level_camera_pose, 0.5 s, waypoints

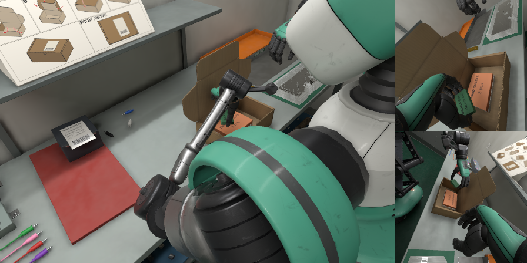R 297 468 895, 0 100 0, -90 1 -43, 32, tips 15 24 124, 21 70 126, 4 70 125, -13 71 121, -27 73 109. L 77 554 692, -8 99 6, 4 7 -100, 55, tips 14 -7 124, 21 -78 125, 4 -78 125, -13 -73 121, -29 -106 101. Base. Camera 1470, -2 67 74, 100 3 0
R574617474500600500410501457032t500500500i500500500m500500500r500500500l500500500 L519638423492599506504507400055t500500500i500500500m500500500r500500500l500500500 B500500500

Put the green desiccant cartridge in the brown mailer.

R574617474500600500410500457031i500501500m500499500 L528640436493599507503508400041t500484499i500508499m500506499r500501501
